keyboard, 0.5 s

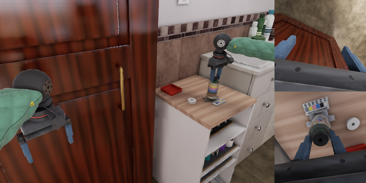R 441 459 1017, 0 100 0, -85 0 -53, 43. L -266 425 440, 0 100 0, -76 0 -65, 110. Base. Camera 596, -1 47 88, 100 1 0

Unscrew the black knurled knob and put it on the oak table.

R> w1 e58
